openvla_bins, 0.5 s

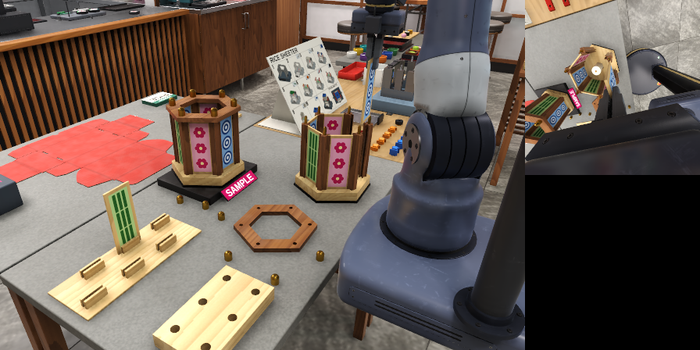R 266 -269 1007, 1 87 50, 87 24 -43, 4. Base. Camera 628, -1 -87 -49

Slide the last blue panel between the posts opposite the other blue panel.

127 137 132 128 130 129 1 128 128 128
